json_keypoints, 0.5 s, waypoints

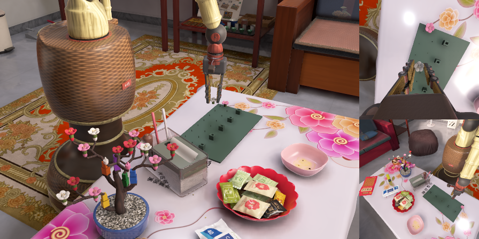R 502 198 111, 0 1 -100, 95 30 0, 27. Base. Camera 1082 -1112 855, -42 75 -51, 87 49 -1
{"arm": {"points": [502.9, 197.5, 230.9, 480.2, 191.3, 110.9, 524.7, 205.4, 110.8]}, "base": [0.0, 0.0, 0.000]}

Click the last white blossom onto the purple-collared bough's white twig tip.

{"arm": {"points": [518.0, 16.6, 317.1, 496.4, 9.9, 197.2, 538.0, 23.1, 196.9]}, "base": [-0.1, 0.1, 0.000]}
